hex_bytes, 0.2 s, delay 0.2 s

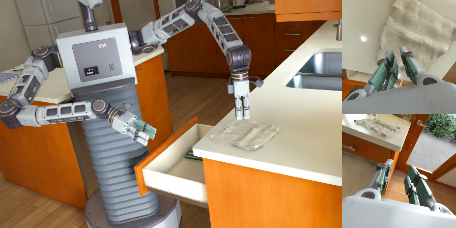R -181 598 1213, 79 44 -43, -48 0 -88, 41. L 199 565 1230, 0 100 0, -5 0 -100, 17. Camera 1546, -6 39 92, 99 14 0

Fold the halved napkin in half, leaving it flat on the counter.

800800800800800800A2271F81C7FE80180463BD15
